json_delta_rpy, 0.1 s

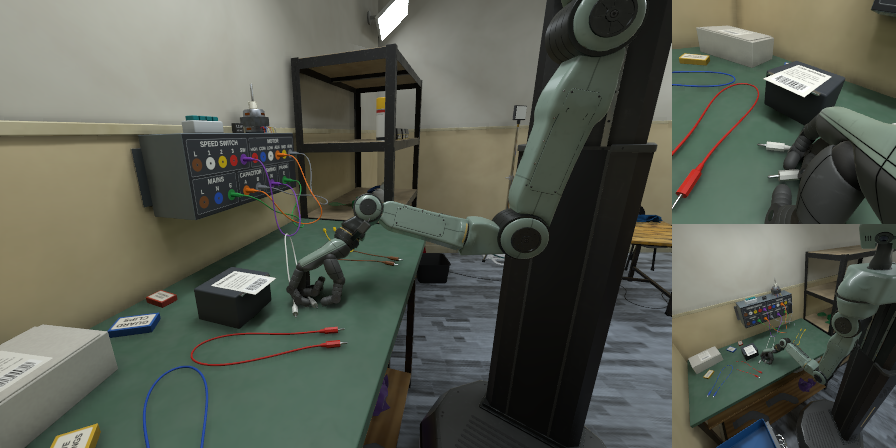R 465 -370 798, 34 28 -90, 64 -77 0, 10, tips 22 36 128, 24 77 130, 8 53 89, -13 49 80. Base. Camera 868 90 1173, -69 -67 -28, -69 73 -3

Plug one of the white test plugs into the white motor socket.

{"arm": {"grip": 0.03}}
